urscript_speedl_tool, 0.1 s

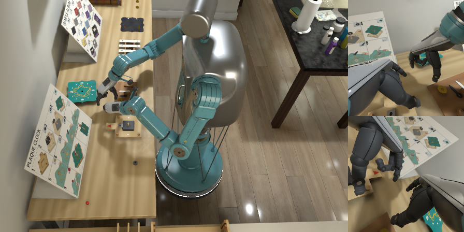R -238 1278 1059, 2 100 -4, -87 0 -50, 54, tips 16 0 124, 15 94 125, 6 43 74. L -194 1264 996, -5 85 52, 99 -1 11, 48, tips 15 -3 125, 15 -89 126, 6 -43 74. Base. Camera 1333, 7 79 61, 100 -8 0

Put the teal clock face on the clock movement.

speedl(in_tool([-0.259, 0.077, -0.015, -0.04, 0.08, 0.37]), a=5) # right
rq_move(110) # right
set_thumb([0.000, 0.000, 0.000]) # right
set_index([0.000, 0.000, 0.000]) # right
set_middle([0.000, 0.000, 0.000]) # right
speedl(in_tool([0.178, -0.149, 0.090, 0.02, -0.56, -0.05]), a=5) # left
rq_move(120) # left
set_thumb([0.000, 0.093, -0.006]) # left
set_index([0.000, -0.093, -0.006]) # left
set_middle([0.000, -0.001, 0.024]) # left
set_base([0.000, 0.000, 0.00])
